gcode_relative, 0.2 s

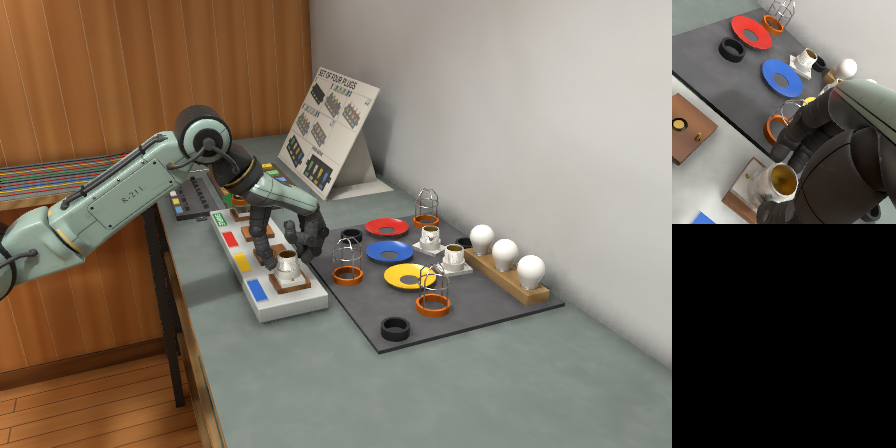R 479 108 85, 0 0 -100, 95 32 0, 40, tips 19 26 148, 31 86 150, 8 85 149, -14 50 73. Base. Camera 419 -762 512, 15 91 -39, 98 -17 -3

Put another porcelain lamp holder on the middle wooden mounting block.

G91 G1 X0.6 Y0.5 Z15.3 A0.0 B0.0 C0.0 S45.9
M100 (thumb) -0.1 -3.0 0.0
M100 (index) 0.0 3.2 0.0
M100 (middle) 0.0 4.1 0.0
M100 (ring) 0.6 -0.8 3.5
